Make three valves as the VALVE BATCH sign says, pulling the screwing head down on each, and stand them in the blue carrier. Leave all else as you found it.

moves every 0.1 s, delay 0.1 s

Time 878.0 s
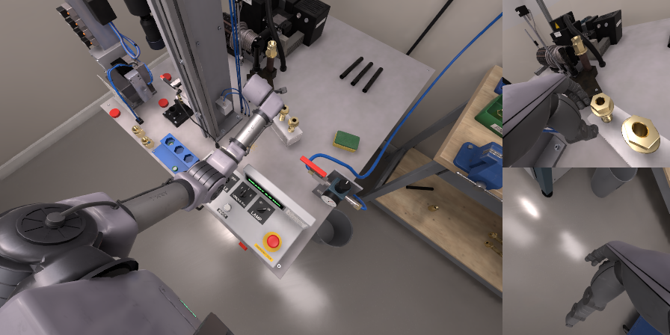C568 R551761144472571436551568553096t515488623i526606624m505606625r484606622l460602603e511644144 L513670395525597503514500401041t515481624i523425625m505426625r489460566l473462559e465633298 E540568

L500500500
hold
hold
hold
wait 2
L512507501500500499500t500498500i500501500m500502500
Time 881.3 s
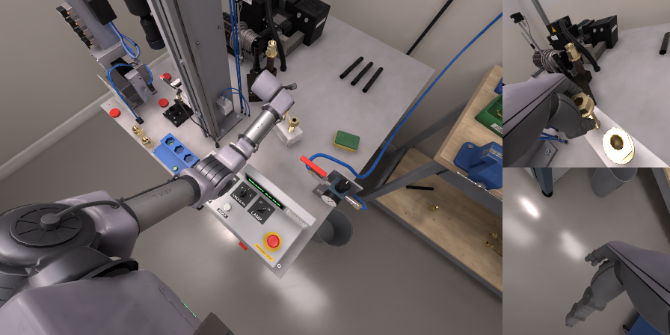C568 R551761144472571436551568553096t515488623i526606624m505606625r484606622l460602603e511644144 L520665396526597504514500401016t515470624i522439625m505439625r488458557l472461552e471629299 E540568

L500484500
L500484500500501501500
L498486496502505503500
L494489490504511506500
L489493483507518510500
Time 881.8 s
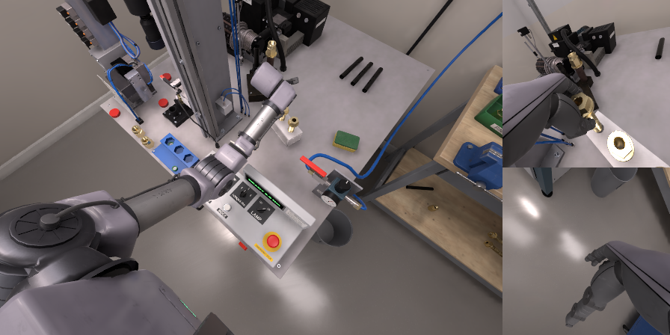C568 R551761144472571436551568553096t515488623i526606624m505606625r484606622l460602603e511644144 L520658395523597505508503400016t515470624i522439625m505439625r488458556l472460551e471629299 E540568

L486494478509523513500
L483496473511527515500
L479499469513530516500
L474501466514531515500
L471502464514531513500
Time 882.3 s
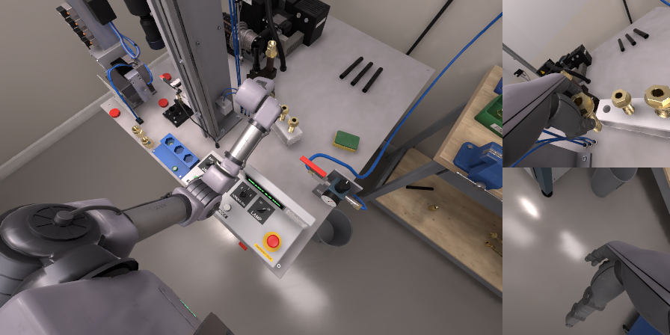C568 R551761144472571436551568553096t515488623i526606624m505606625r484606622l460602603e511644144 L510656381503598519460519410016t515470624i522439625m505439625r488458556l472460551e462640287 E540568

L468502464514532512500
L467503465512533511500
L466504466509534511500
L466504468507535511500
L468503472504536510500
